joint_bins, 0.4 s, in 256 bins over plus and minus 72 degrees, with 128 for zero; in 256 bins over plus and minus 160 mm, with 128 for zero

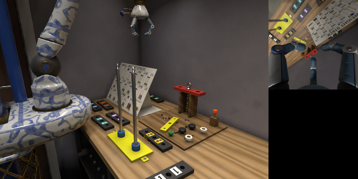R joints 8 21 13 66 -4 94 -17, 530 13 446, 0 1 -100, 93 37 0, 46, tips 0 -31 133, 27 16 132, -27 16 132. Torso joints 578. Base. Camera -6 -786 431, 50 82 -28, 85 -53 -3

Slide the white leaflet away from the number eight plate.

105 165 126 76 120 151 158 83 128 128 128 128 128 128 128 128 128 128 128 128 128
